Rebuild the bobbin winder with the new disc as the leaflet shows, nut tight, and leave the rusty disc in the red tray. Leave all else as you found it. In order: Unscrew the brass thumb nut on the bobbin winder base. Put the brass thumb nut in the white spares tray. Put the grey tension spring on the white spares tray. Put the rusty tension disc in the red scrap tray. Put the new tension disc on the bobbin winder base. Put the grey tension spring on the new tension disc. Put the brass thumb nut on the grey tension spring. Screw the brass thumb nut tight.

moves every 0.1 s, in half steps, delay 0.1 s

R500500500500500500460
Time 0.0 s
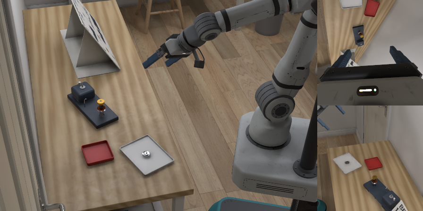C539 R499750609434573518437460433110e628690614

R496500502496506500460
R494502505487514501460
R486506508477528502500
R479510512468540501460
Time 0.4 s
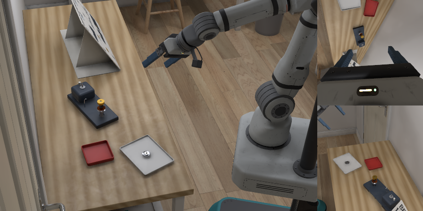C539 R498750610435574518433456440096e627689614

R472514515460552503460
R469516519453562504460
R466516522450570505500
R464518523448572506500
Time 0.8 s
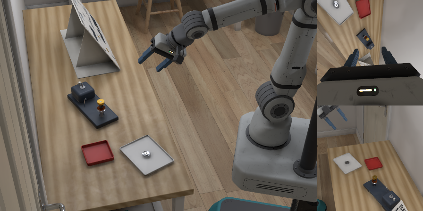C539 R491754614442579520419442495055e616687611

R464522523450574505500
R465522525452574504500
R463522525452574504500
R463524525452576506500
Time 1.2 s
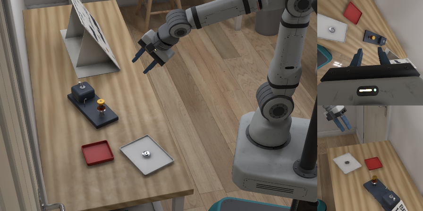C539 R484758619450584519436449557042e604686610

R464526527456578505500
R464528527458578504500
R462530528458578504500
R463532530458580504500
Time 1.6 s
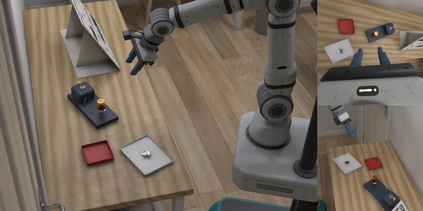C539 R476764625458589518483473595042e590687611

R463532530460580503500
R463534530463580501500
R463538530465582501500
R464540532465582501500
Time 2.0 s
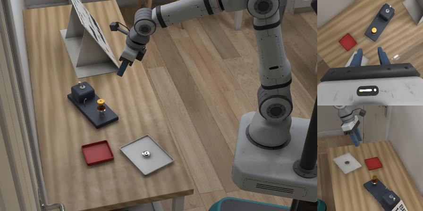C539 R469771631466593515534497594042e580689612

R464544532467582500500
R464546532468584497500
R461550531471584494500
R462554533473584493500
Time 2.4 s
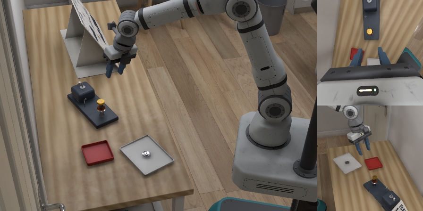C539 R461780637476596511582514555042e565694616

R462560533476584491500
R463564530477584488500
R465566525480574485500
R470562520486562484500
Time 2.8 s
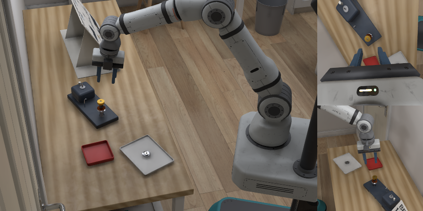C539 R452795644491600503599510489042e544707623

R475552513492546486500
R483538506495532489500
R490522502497518493500
R498508501
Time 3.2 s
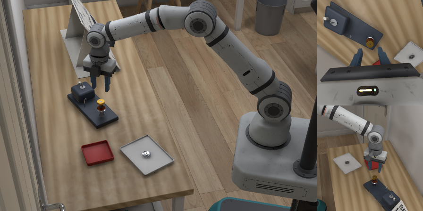C539 R448804646500600500593500464042e534716626

hold
hold
R500502500
R499516498
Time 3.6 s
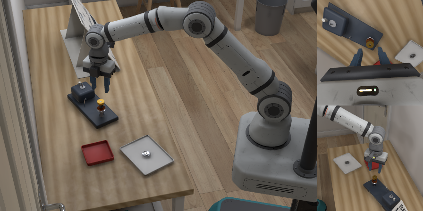C539 R448804646500600500593500463042e534716627

R499530498
R498540496
R498544496
R499544498
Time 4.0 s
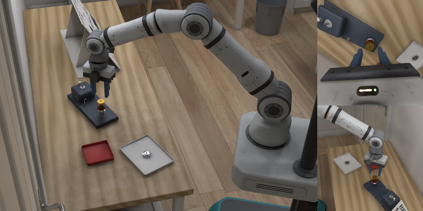C539 R448811646500600500593500463042e533717627

R499540498
R499530498
R500518500
R500508500
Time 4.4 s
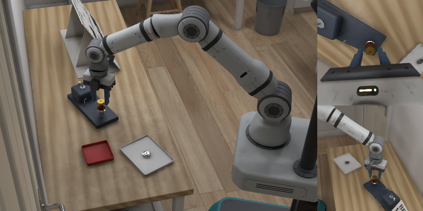C539 R448819645500600500593500464042e530720627

hold
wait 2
R500498500500500500477
hold
hold
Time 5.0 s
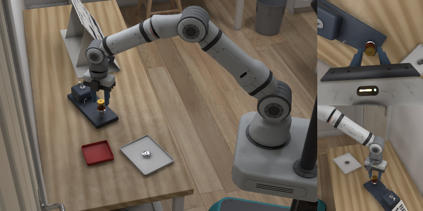C539 R448819645500600500593500464042e530721627

hold
hold
hold
R501500502500472500500
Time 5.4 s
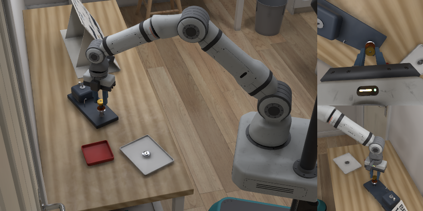C539 R448819645500600500593500464027e530721627

R501500502503426501500
R501500502503392501490
R500500500500380500500
R500500500500378500500
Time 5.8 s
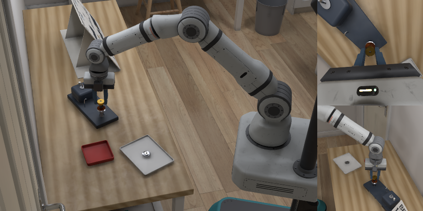C539 R448819645500600500598500520027e530720627

R500500500500378500500
R500500500503378501500
R500500500503378501500
R500500500500378500500
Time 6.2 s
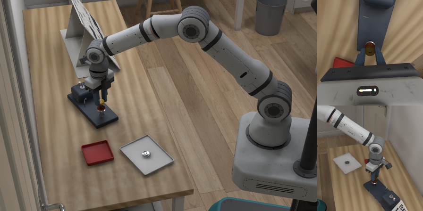C539 R448819646500600500546500589027e530720627

R500498500500378500500
R500500500502378499500
R500500500502378499500
R500500500501378502500
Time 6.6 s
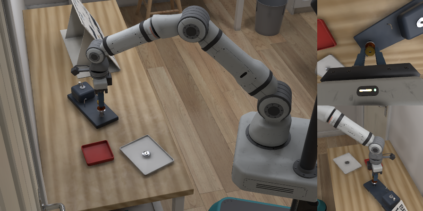C539 R448819646500600500460500592027e530721627

R500500500501378502500
R500500500503378501500
R500498500503378501500
R500498500500378500500
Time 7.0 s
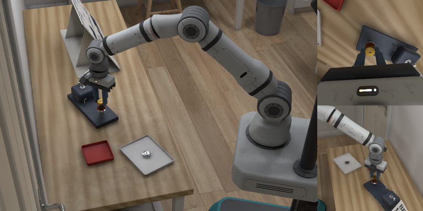C539 R448819646500600500403500526027e530720627

R500500500500378500500
R500500500500378500500
R500500500501378502500
R500500500501404502510
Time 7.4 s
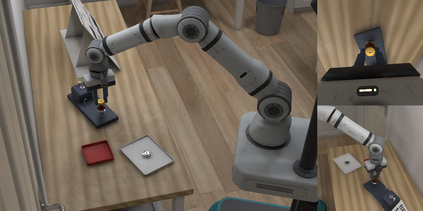C539 R448819646500600500419500441027e530721627

R502500499500452500508
R502500499500486500500
R500498500
R500498500500528500500
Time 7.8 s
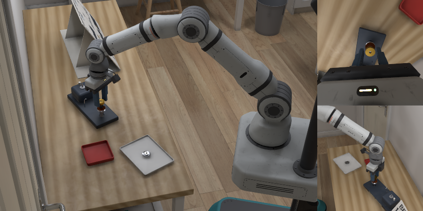C539 R448819646500600500443500418035e530720627

R500498500500576500500
R500500500500608500500
R500500500500620500500
R500500500498622501500
